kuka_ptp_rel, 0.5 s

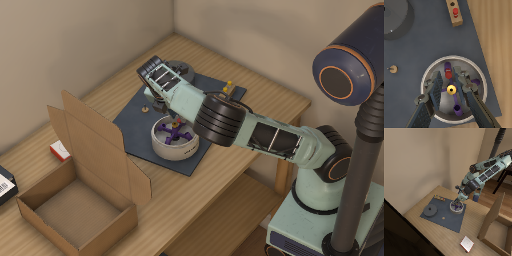R joints -58 52 -74 106 30 53 62, 507 -60 115, 4 -43 -90, -100 -9 0, 24. Torso joints 293. Base. Camera -252 1063 1418, 38 -60 -71, -85 -53 -1

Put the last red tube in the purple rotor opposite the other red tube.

PTP_REL {A1 10.03, A2 -5.54, A3 0.23, A4 3.40, A5 0.29, A6 -4.34, A7 -12.12}
SET_torso({t1 -1.2})
